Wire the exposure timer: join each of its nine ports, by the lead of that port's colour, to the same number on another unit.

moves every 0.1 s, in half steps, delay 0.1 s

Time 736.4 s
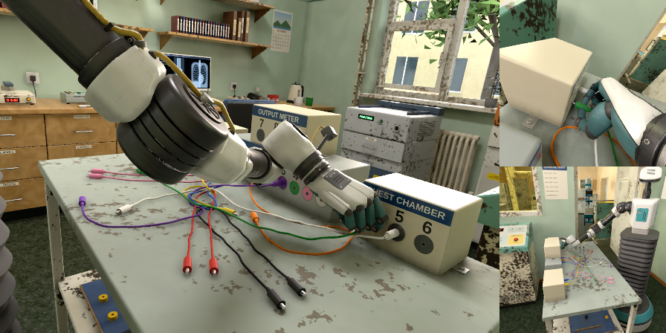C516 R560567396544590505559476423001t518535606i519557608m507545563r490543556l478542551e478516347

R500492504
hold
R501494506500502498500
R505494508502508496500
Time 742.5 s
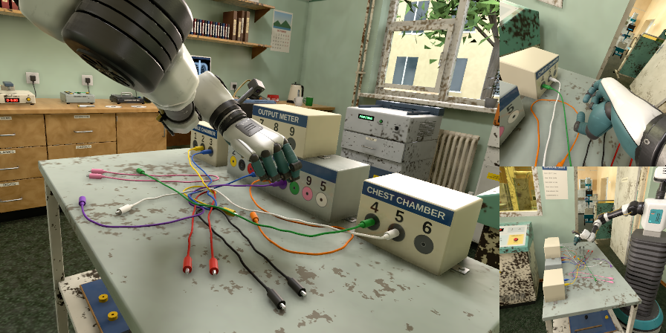C516 R518547399547588503553475419011t517528607i517565608m506543574r490540566l479539560e470491340

hold
hold
hold
hold
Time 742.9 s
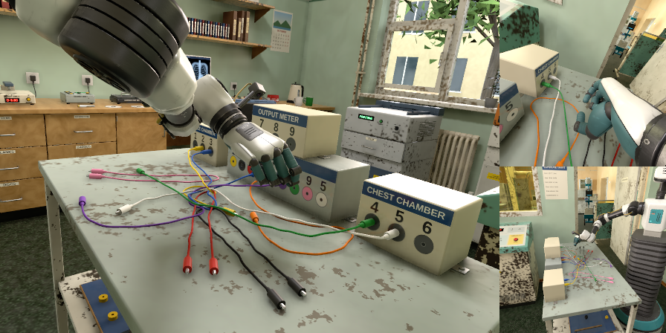C516 R520549398545589504553476418011t517528607i517565608m506543574r490540566l479539560e467492341

hold
hold
R500498500
hold
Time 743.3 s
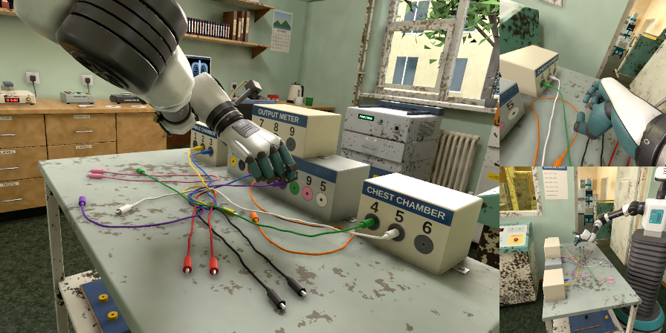C516 R518548399546589504553476418011t517528607i517565608m506543574r490540566l479539560e467491341

hold
R498496500498498502500
R492500503493492509500
R489504507486482519500
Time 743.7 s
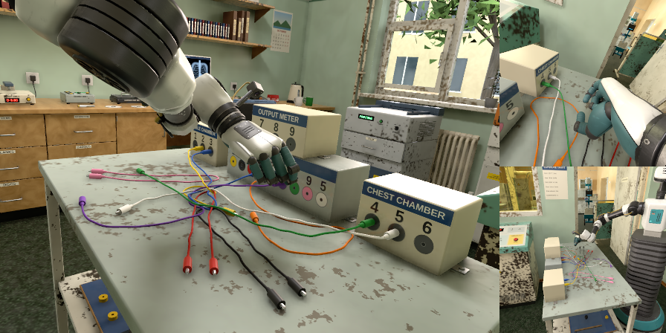C516 R519548398545589503554476419011t517528607i517565608m506543574r490540566l479539560e467492341

R487508517480472528500
R488510527471464534500
R485512535467456539500
R483510537466450541500
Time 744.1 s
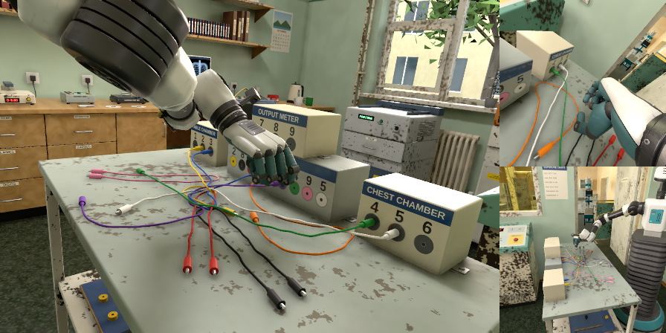C516 R516551401529596497570477433011t517528607i517565608m506543574r490540566l479539560e467492343

R485504537466446541500
R485502533469444539500
R483500531471442540500
R483496529473440538500
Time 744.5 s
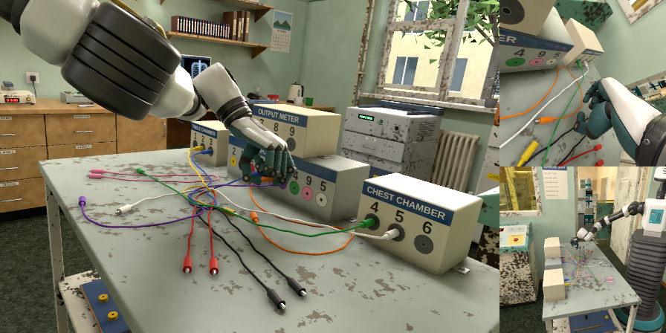C516 R512553408503598478595491471011t517528607i517565608m506543574r490540566l479539560e464499347

R483496529475438538500
R483496529477438536500
R485496531481436537500
R485498531485434537500
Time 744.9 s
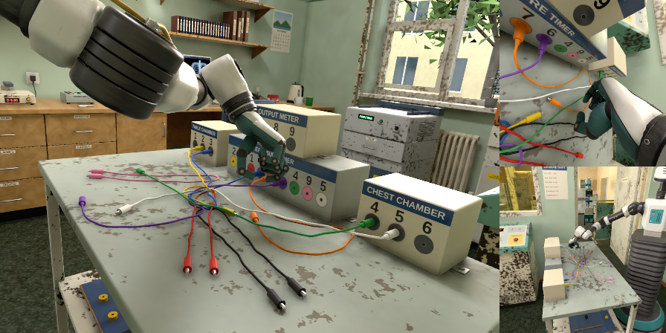C516 R509552413491591460598515512011t517528607i517565608m506543574r490540566l479539560e464499351

R485498531491434535500
R483498529495434534500
R484496527497434534500
R484496525499434532500
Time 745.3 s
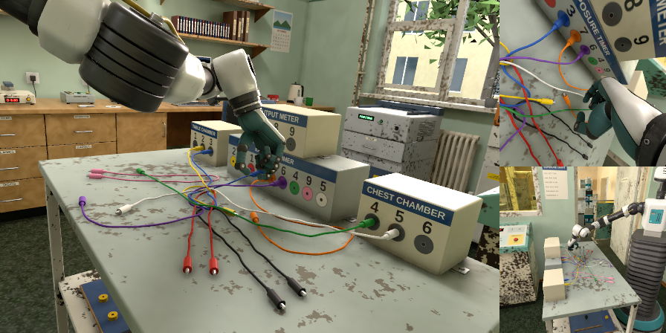C516 R506553419489586451580537547011t517528607i517565608m506543574r490540566l479539560e465498353

R486498521501436530500
R484498519502436528500
R483498511502438526500
R482498504502438526500
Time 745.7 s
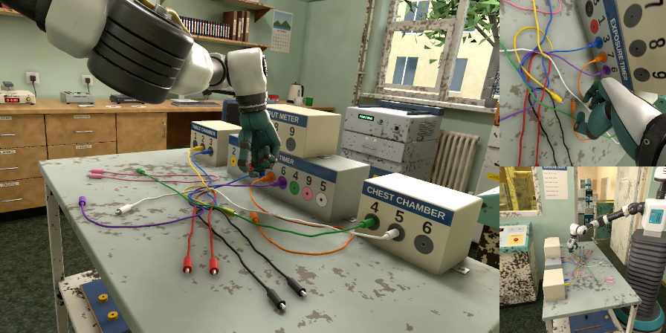C516 R503553423495584446537552577011t517528607i517565608m506543574r490540566l479539560e466495356

R482496496500440524500
R480500494500440524500
R479502488500440524500
R480508480498440524500
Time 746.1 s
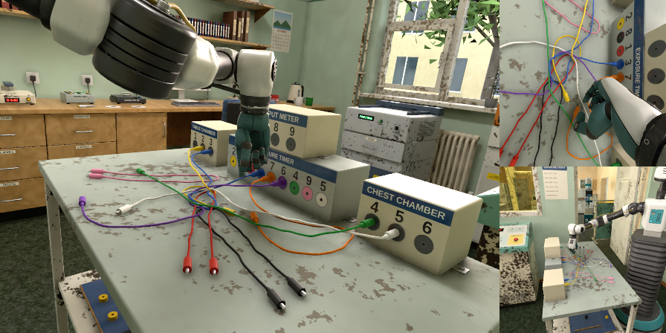C516 R500553423504584446493554584011t517528607i517565608m506543574r490540566l479539560e467494357

R480512470498438524500
R479518464498438526500
R478520454496438526500
R477522446496438528500
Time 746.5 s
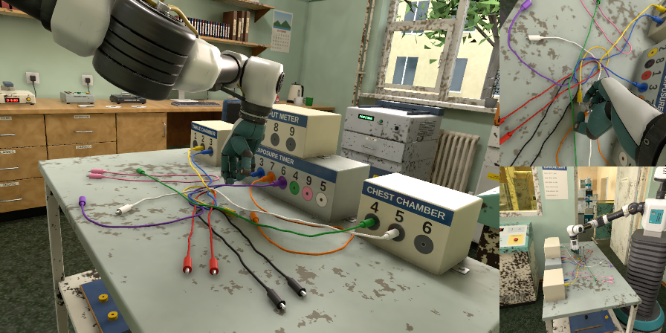C516 R497557417512585448450550571011t517528607i517565608m506543574r490540566l479539560e467494358

R477524436493438530500
R480524426493438534500
R481522412495438538500
R485518398496440542500
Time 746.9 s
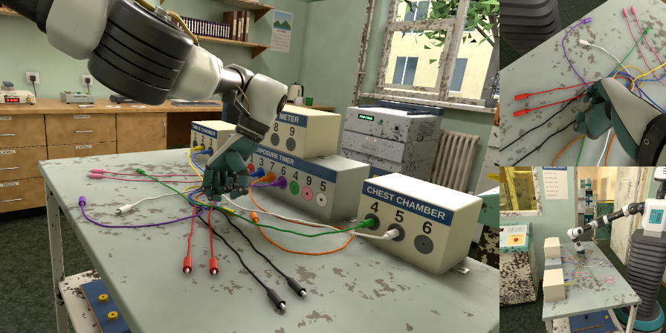C516 R493562404515586451416538540011t517528607i517565608m506543574r490540566l479539560e466496356

R491514393500450544500
R499510400504464545500
R503502420505478537500
R501500442504486528500
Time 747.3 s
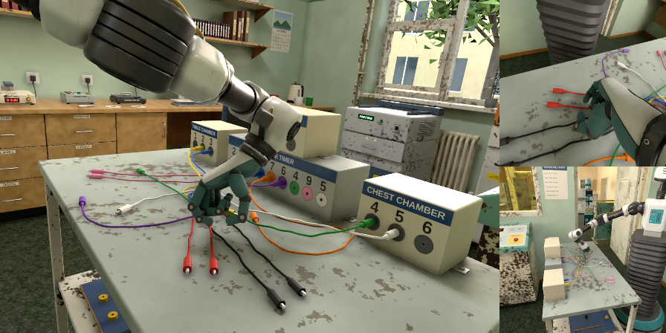C516 R492566384504589455401510511011t517528607i517565608m506543574r490540566l479539560e468492351

R499498468503492516500
hold
hold
hold
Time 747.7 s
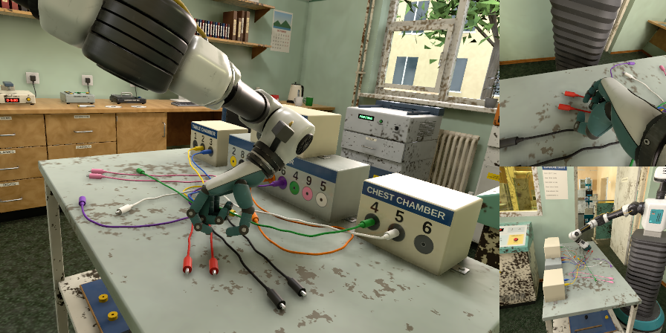C516 R492566379497590457400499506011t517528607i517565608m506543574r490540566l479539560e468492350

hold
R497504486498500498500
R499512470
R497520460
R495524459
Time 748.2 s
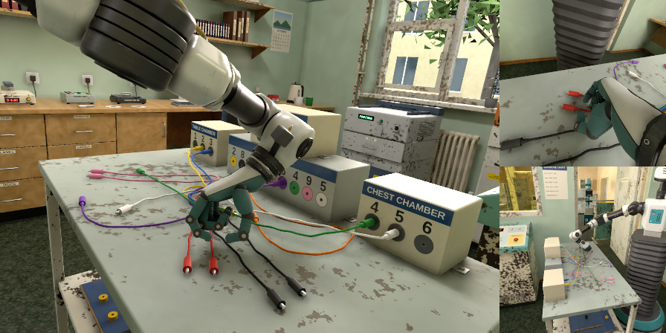C516 R492568375498590456400500506011t517528607i517565608m506543574r490540566l479539560e468491349

R495526469
R496524482
R497518492
R496512496
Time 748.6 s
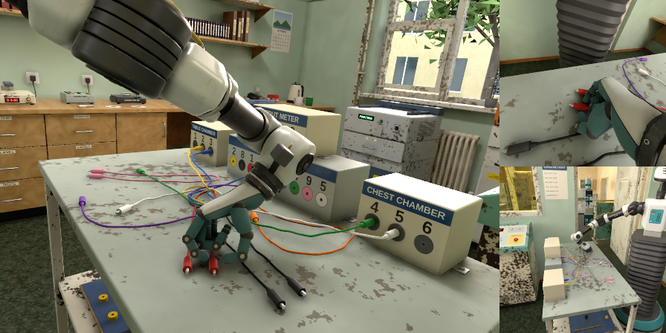C516 R492574370498590456400500506011t517528607i517565608m506543574r490540566l479539560e467493347

hold
R496498500
hold
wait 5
Rt500505499i500495500
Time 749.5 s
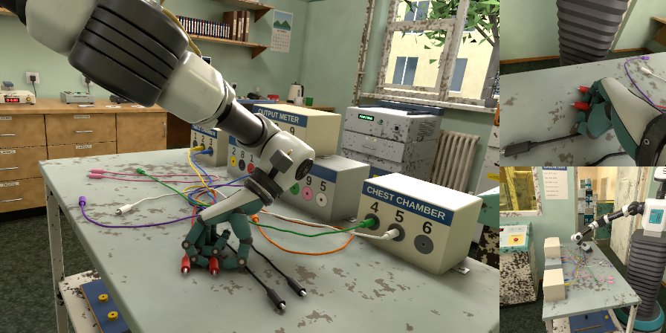C516 R492576370498590456400500506011t517528607i517565608m506543574r490540566l479539560e466495347

hold
hold
Ri501495500
Ri500495500
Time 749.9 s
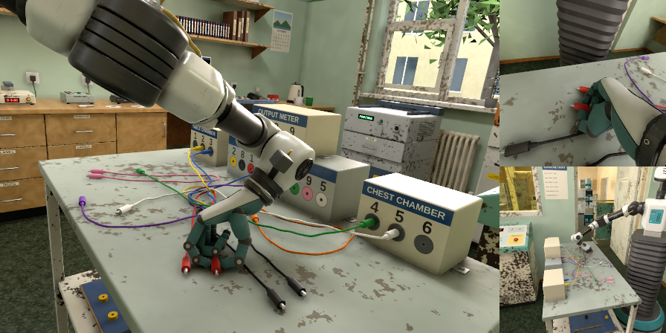C516 R492576370498590456400500506005t517533606i518561608m506543574r490540566l479539560e466495347

Rt500498500i500499500
Rt501507496i501493495m500500499r500500499l500501499
Rt502517490i503485489m500500497r500500497l501500497
Rt504523486i505479485
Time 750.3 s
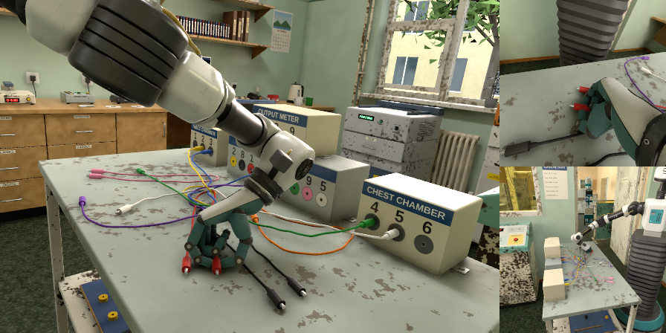C516 R492576370498590456400500506002t517534605i518558607m506543573r490540566l478539559e466495347

Ri504480487m500500497r500500497l501501497
Rt503521487m500500497r500500497l501500497
Rt501517490i503483490m500500497r500500497l501500498
Rt500513493i502487493m500500497r500500497l500500498
